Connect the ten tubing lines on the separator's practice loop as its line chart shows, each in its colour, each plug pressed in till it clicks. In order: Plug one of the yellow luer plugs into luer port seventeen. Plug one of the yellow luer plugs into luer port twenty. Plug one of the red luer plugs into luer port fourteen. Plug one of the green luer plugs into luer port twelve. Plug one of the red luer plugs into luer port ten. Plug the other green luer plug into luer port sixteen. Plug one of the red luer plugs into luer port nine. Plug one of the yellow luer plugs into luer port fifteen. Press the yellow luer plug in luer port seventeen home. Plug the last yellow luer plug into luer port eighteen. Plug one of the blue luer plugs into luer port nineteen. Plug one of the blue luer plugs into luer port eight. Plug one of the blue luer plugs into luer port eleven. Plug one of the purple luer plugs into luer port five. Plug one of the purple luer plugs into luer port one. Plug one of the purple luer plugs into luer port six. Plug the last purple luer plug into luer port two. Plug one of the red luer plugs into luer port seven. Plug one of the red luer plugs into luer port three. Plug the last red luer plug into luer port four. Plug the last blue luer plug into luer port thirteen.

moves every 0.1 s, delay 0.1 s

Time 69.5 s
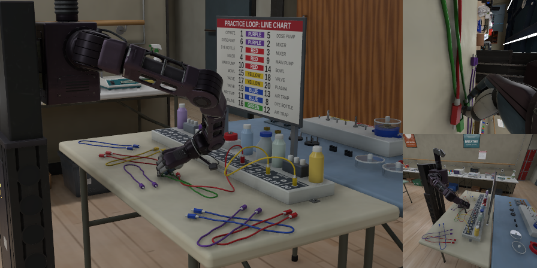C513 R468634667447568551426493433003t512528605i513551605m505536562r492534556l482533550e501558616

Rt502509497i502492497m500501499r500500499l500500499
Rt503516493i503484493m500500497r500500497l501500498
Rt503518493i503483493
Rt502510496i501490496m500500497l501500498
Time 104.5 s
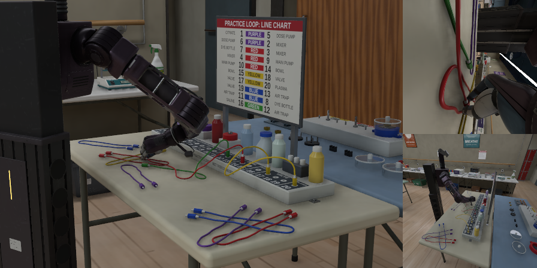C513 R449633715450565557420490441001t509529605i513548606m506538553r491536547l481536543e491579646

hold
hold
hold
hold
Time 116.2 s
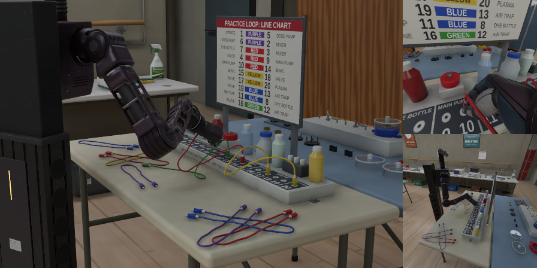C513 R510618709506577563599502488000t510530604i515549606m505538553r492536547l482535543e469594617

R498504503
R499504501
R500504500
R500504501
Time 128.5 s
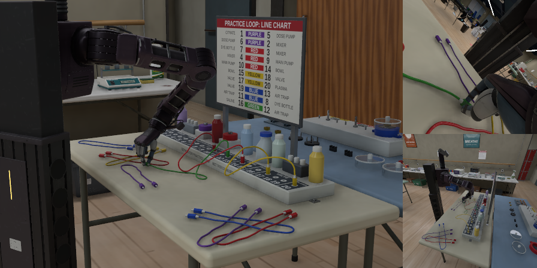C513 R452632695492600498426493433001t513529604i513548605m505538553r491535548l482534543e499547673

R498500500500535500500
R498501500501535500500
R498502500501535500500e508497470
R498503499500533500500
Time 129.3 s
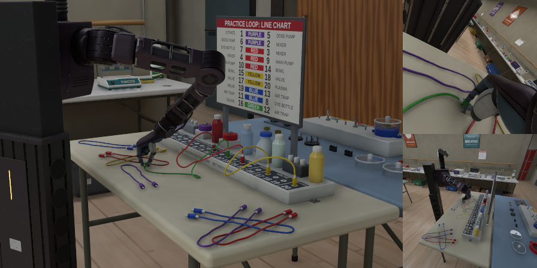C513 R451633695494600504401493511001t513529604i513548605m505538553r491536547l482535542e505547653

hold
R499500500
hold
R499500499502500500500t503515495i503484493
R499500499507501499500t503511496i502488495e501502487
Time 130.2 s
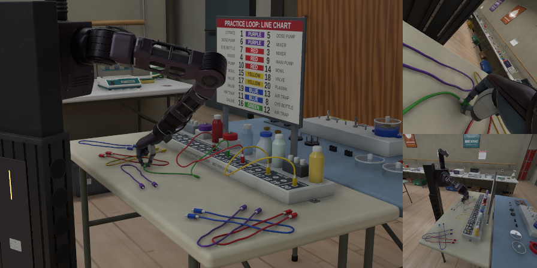C513 R451633695496597523401493514002t513528605i514548606m505538553r491536547l482535542e506548644

R498502496526502498500i501496499m500499503r500499502
R498502497522502498500t501505499m500500503r500499502l501499502
R499502498518502498500i500497499r500499502l500499502
R498502499516501498500t501504499m500500502r500500502
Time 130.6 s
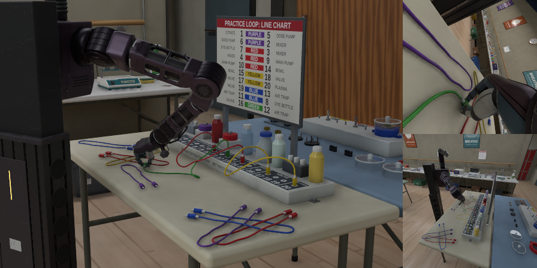C513 R451633694500583556401491514002t513528605i514549606m505537556r492535549l482534545e503555628

R499502499515501498500r500500502l500500502
R499501499514501498500m500500502
R499501500512502499500t501503499r500500501
R499501500508502499500r500500501
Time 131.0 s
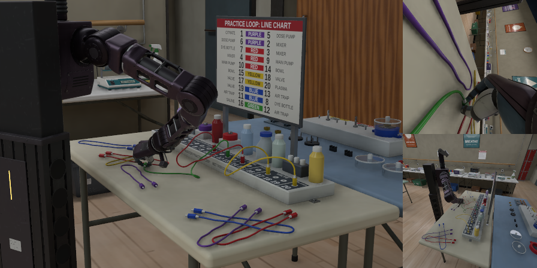C513 R451633694503570571401491513002t513528605i513549606m505537558r492535552l482534547e495563614

hold
R499500501501500500500
hold
Rm500499501l501499501
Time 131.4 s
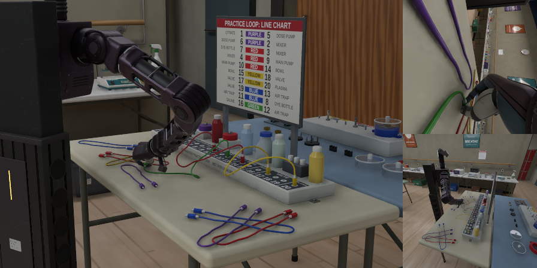C513 R451633694505565576401491514003t513527605i513549605m505537559r492535552l482534547e492566610

Ri500497499
hold
hold
R499500502
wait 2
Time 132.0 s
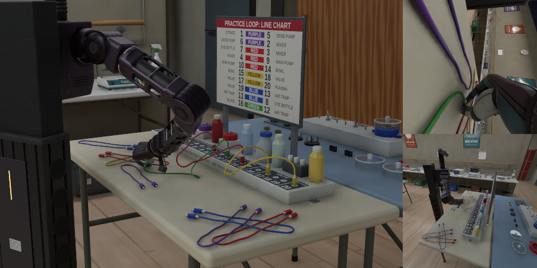C513 R451633694504565576401490514003t513527605i513549605m505536560r492535553l482533548e492566610

hold
Rt501506499i501495499
Rt502512496i502489496m500500499l500501499
Rt502519493i503482493m500500498r500500498
R500499501t503522491i504479490m500500497l500500498
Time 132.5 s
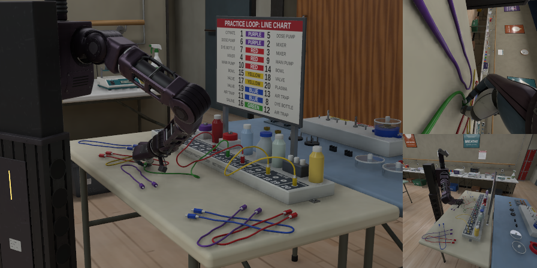C513 R451633694504565576401490514002t513528605i514548605m505536560r492535553l482533548e492567610

R500495500r500500498l500500498
R501488499m500500497r500500498e502492495
R507474496500501501500t505520492r500500498l500501498e503482487
R514463492500502504500e502473480
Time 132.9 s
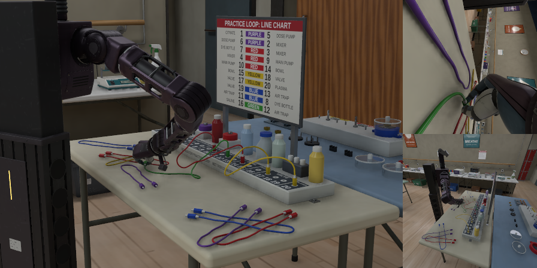C513 R451631694504565576401490514000t511529604i513548605m505536556r492534550l482534546e492565609

R520460489499503507500m500501498r500501498l500501498e500469477
R521464489498505510500e498471478
R523468489498506511500e496474480
R524470489498507511500e493477479
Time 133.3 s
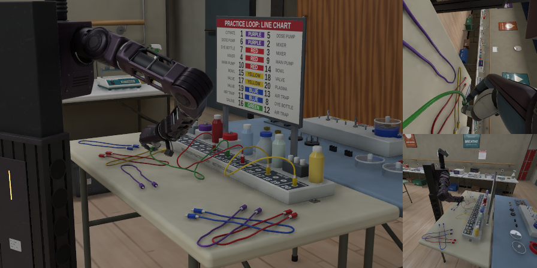C513 R458617690502566575403482518001t512529604i513547605m505537554r492535548l482535543e493554601

R525471488497508511500m500501499r500501499e487483476
R527472486495510513500e480491472
R531473483493513514500e474498470
R535475481491516515500e469506470
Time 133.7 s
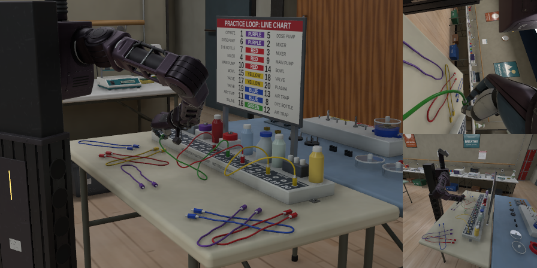C513 R468605685499570571410469529001t512529604i513547605m505538553r492536547l482535543e489546593

R536479481490519515500e468510473
R535484481489522516500e471511479
R534489482489524516500e474510483
R533492483489526517500e478509487
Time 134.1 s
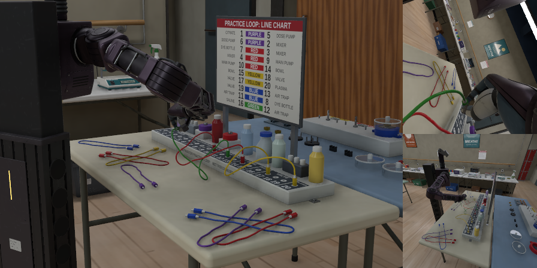C513 R482597677500579562428457554001t512529604i513547605m505538553r492536547l482535543e477549582

R531495485491527516500e480508489
R529498485492528516500e482507491
R527500486493528516500e483506492
R525501487494529516500e484505493
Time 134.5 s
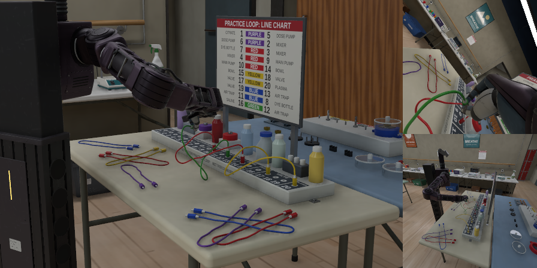C513 R494595670501586551463453580001t512529604i513547605m505538553r492536547l482535543e469552578

R524501488495529516500e485505494
R523502488496529516500e486505494
R521503489498529515500e487505495
R520504490499529514500e488505496
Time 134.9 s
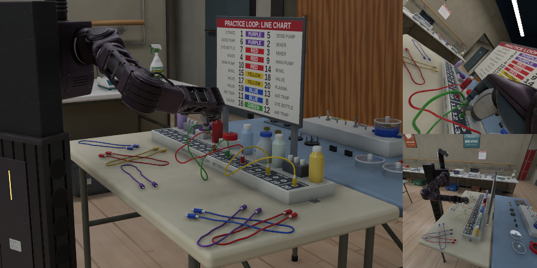C513 R505596664500590544507456590001t512529604i513547605m505538553r492536547l482535543e463554575

R519504490500530514500e489503496
R518504490501529514500e490503497
R517505490503530514500e488510499
R517505491504530513500e482526504
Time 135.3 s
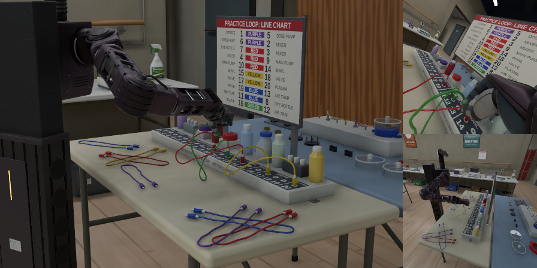C513 R512598660500590544549462578001t512529604i513547605m505538553r492536547l482535543e459555574

R517506491504530512500e477541510
R517507491505530511500e477546515
R517508490506531511500e478546520
R516508490507531510500
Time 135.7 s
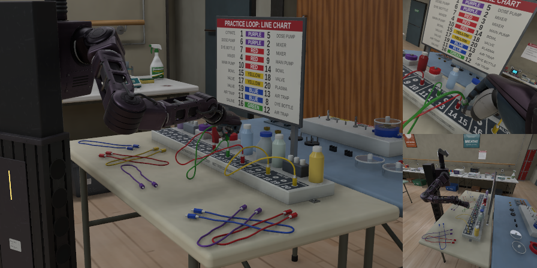C513 R519600656503587549581469550001t512529604i513547605m505538553r492536547l482535543e451568577

R516509491507531509500
R515510492507531509500
R515511492508532508500
R515511492509532506500
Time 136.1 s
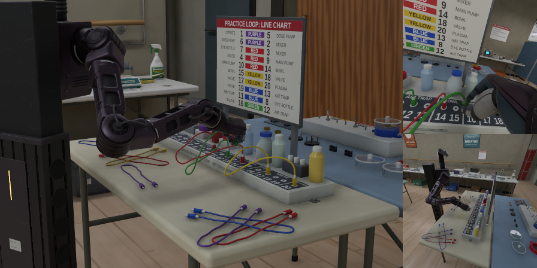C513 R526603652513583554597479509001t512529604i513547605m505538553r492536547l482535543e444586588

R514512493509532505500
R514513494510532504500
R513514496510532503500e494524546
R513515498509530501500e499514533
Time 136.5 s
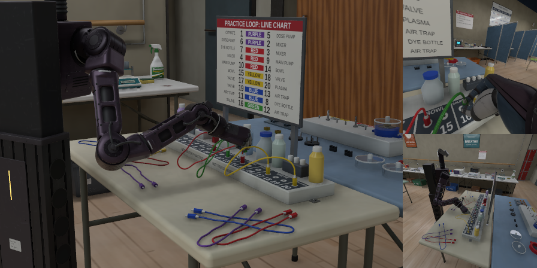C513 R533608649531577555593488464001t512529604i513547605m505538553r492536547l482535543e438600607

R513516499507524500500t503521492e503508521
R512517500504517500500e505504514
R508513501502509500500e505501505
R504508501e504499498
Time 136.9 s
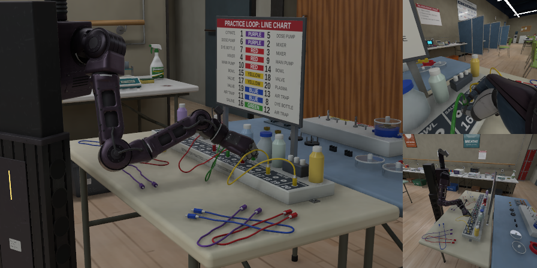C513 R538614648548572550576495435001t512529604i513547605m505538553r492536547l482535543e439604617

R501504501e502499496
Re502499497
hold
hold
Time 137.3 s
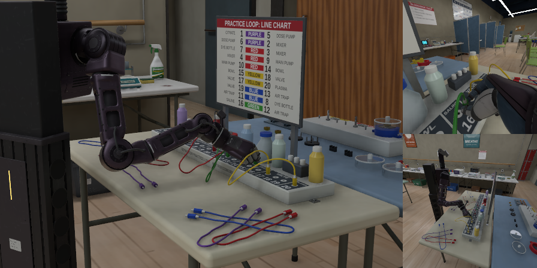C513 R540617648550572549574495433001t512529604i513547605m505538553r492536547l482535543e440604616

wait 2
R501500503501500501500t504525489i505477488
R503501505502500501500t504529486i505473485
R505503509503500503500i506473485
R505505510504500504500
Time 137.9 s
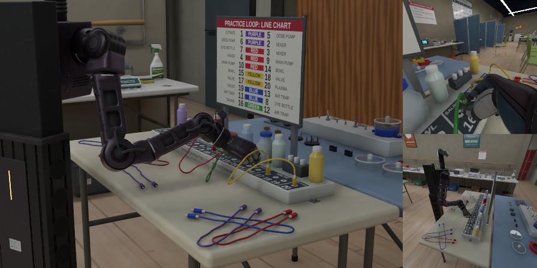C513 R540617649549572550574497433001t512529604i514547605m505538553r492536547l482535543e441604617

R504505509504500503500
R503505506503500502500
R501504503
R500504501
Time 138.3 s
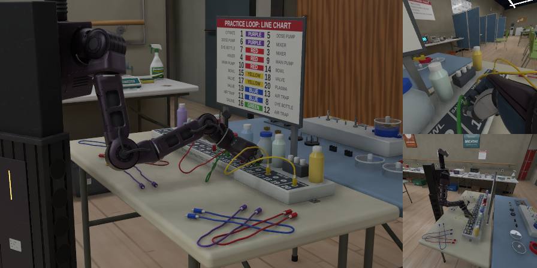C513 R542619652546571553574503432000t509530604i513547605m505538553r492536547l482535543e443604619

R499504501
R499504501
R499504501
R499506500
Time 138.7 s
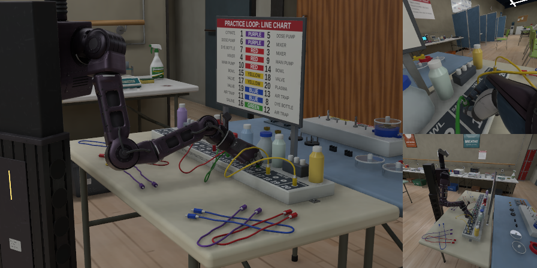C513 R542620653546571554574503433000t509530604i514547605m505538553r492536547l482535543e443605619

R499507501
R499508501
R500509502
R501509501
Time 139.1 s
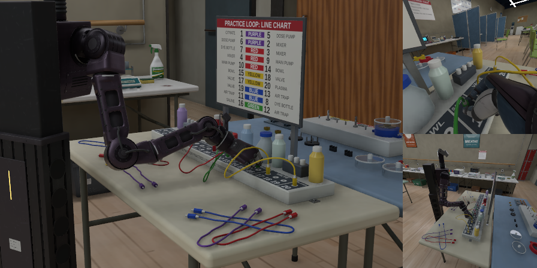C513 R542621653546570554574503433000t509530604i514547605m505538553r492536547l482535543e443605620

R501510500
R501511498
R499511498
R498511499
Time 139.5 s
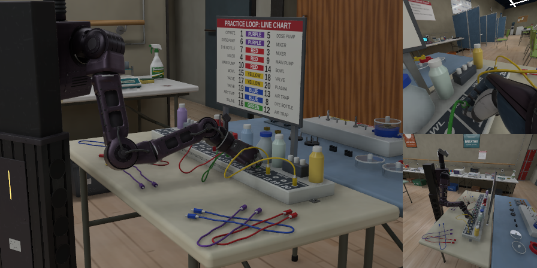C513 R542621653547570554574503433001t509527604i514544604m505538553r492536547l482535543e443605620

R498512501
R499512502
R500510502
R501510502
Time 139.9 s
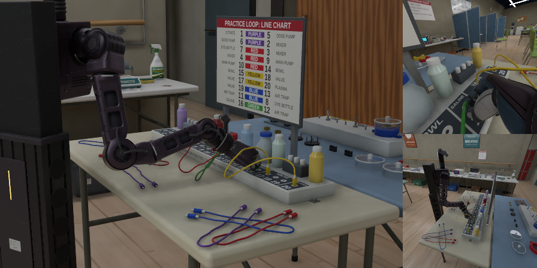C513 R541622652547570554574503433001t507527604i515543604m505538553r492536547l482535543e442605620

hold
hold
hold
R501505501t505517495i502488495
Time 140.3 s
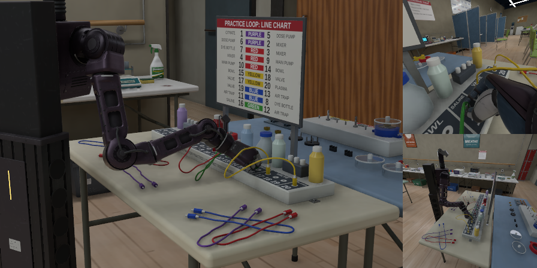C513 R542622652547570554574503433001t507527604i515543604m505538553r492536547l482535543e442605620

R500500501t501500500i500499500
R501499501t500498500i499503500
Rt500496500i498505500
Rt502495500i498510501m500499502r500500501l500500501
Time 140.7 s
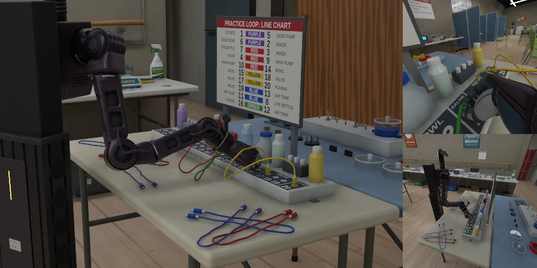C513 R542622652546571554574504433004t506524605i516544604m505538553r492536547l482535543e442605620

Rt505496500i498511501m500499505r500500503l500499503
Rt505499500i498508501r500499503l500499502
Rr500498505l501499504
Rt502502500m500500502r500499503l500500503
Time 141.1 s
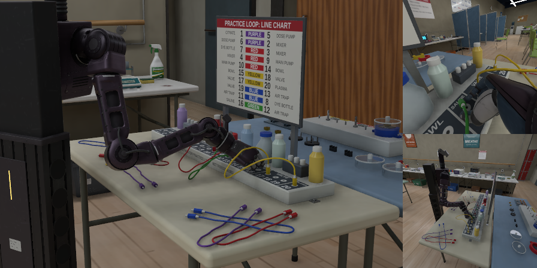C513 R542622652546571554574504433014t510520605i513555605m506537557r492536550l481534545e442605620

Rr499500503
Rm500500502r500500502l500500501
Rr500500502l500500501
Rm500500502
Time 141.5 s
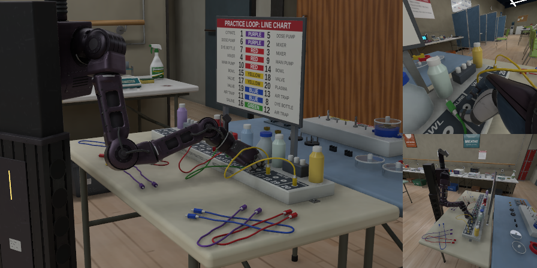C513 R542622652546571554574504433012t512522605i513556605m506537559r491535553l481534548e442605620

Rr500499501
Rm500500502r500499501l501499501
hold
hold
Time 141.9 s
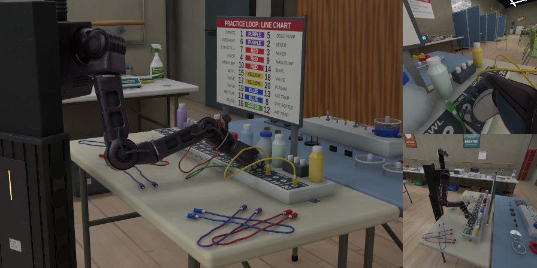C513 R542622652546571554574504433012t512522605i513556605m506537561r492534555l482533549e442605620

Rm500500501
hold
hold
hold
